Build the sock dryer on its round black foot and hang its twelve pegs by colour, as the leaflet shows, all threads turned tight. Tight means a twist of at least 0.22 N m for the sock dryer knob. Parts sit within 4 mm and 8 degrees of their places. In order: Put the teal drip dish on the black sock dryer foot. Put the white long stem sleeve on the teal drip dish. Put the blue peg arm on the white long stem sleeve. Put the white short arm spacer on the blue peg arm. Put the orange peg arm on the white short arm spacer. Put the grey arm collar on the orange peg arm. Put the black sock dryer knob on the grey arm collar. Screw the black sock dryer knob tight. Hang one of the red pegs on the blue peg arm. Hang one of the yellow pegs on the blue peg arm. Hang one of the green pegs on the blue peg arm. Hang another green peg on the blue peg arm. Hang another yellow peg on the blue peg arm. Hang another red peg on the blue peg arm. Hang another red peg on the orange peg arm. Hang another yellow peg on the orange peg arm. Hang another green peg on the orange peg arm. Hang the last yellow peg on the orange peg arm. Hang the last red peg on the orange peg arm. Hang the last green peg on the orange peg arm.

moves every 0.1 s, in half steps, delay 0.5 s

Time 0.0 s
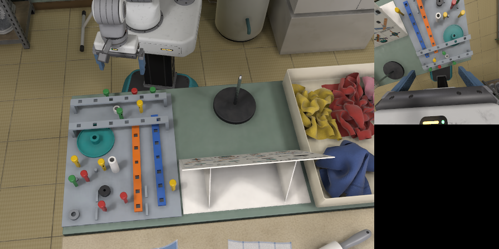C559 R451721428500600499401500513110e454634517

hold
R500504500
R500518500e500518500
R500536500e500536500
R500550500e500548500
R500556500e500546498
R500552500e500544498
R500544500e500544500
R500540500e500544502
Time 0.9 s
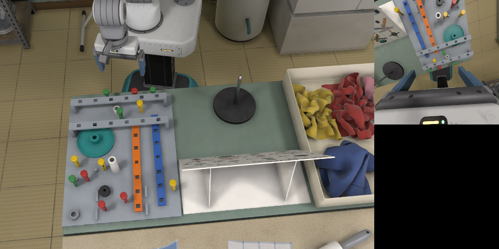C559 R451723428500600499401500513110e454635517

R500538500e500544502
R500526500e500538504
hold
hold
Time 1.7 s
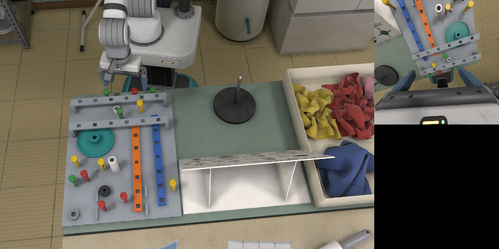C559 R451741428500600499401500513110e454653517

R494528494500500500460
R486552478500498500460
R475568462500498500460
R469580450500498500460
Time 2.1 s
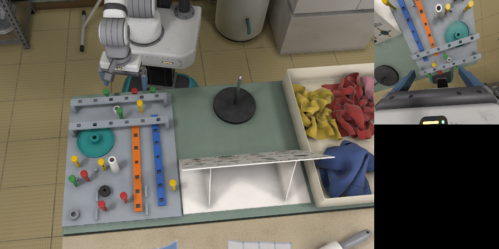C559 R451740428500600499401500513110e454654517

R465578442500496500460
R463576439498496500460
R461574439498496500460
R463582453498498500463
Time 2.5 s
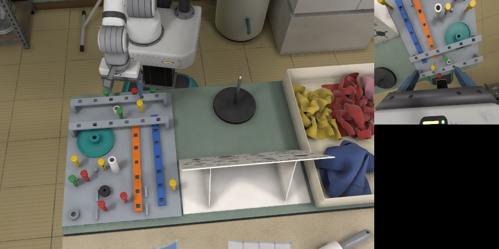C559 R449748426500600499401500512086e454655514

R466588470500498500500
R472584486500498502500
R480572494
R490550498498498500500
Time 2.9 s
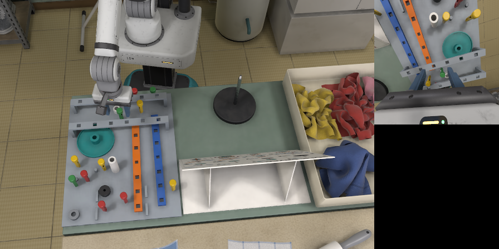C559 R441763414500600499401500510050e451660497

R494532500
R498514500
hold
hold
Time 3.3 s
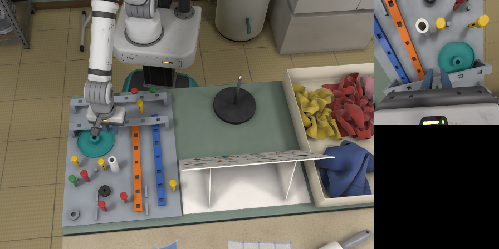C559 R435780408500600500400500509018e447667484

hold
hold
R500512500
R500524500
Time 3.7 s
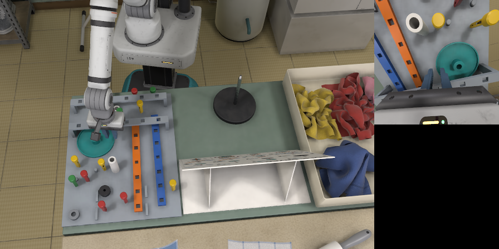C559 R434786408500600499400500508018e446669480

R500538500
R500540498
R500536500
R500526500
hold
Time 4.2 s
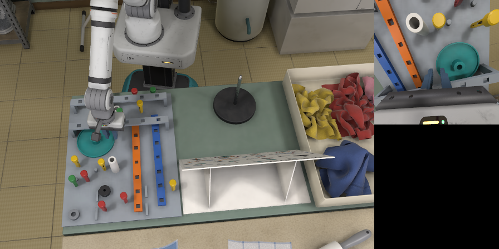C559 R434788408500600499400500508018e446670479

R500504500
hold
R500500500500500502482
hold
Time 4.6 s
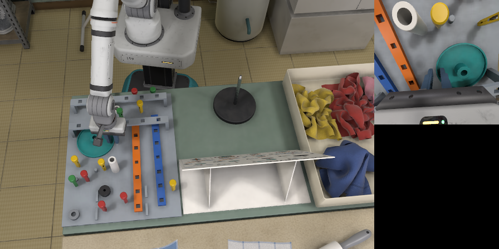C559 R434795408500600499400500508018e445673475

R500498500500500500500
hold
hold
hold
hold
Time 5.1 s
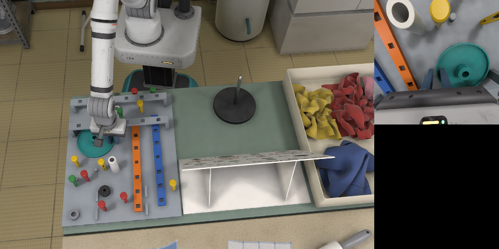C559 R434797408500600499400500508018e445673474

hold
R506486498
R516474494
R550472485
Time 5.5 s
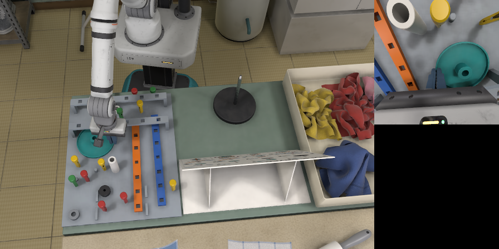C559 R434796408500600499400500508002e445673474

R584478481
R608482488
R612480496
R610488486
R608494464
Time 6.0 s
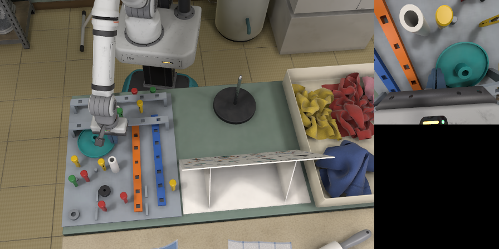C559 R436793407500600499400500508002e446673475

R601484457500498500500
R593460463
R584434489500496500500
R578424517500494498500
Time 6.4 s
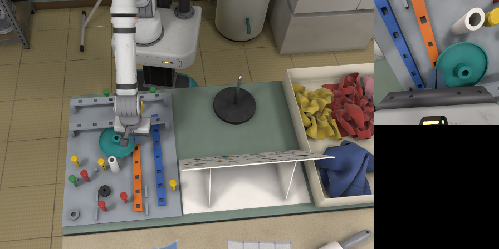C559 R457789405499600499400500508002e455671476

R581426541500494498500
R585438557500494500500
R587450565500494500500
R587454567500494500500
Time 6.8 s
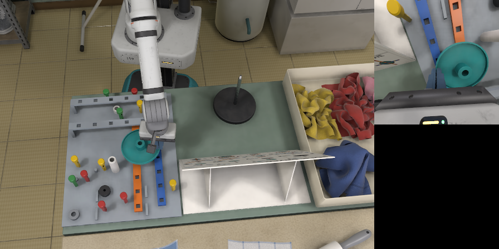C559 R478784397499600499400499507002e464674473

R587454567
R591454565500496500500
R591454565502494500500
R591450563502494500500
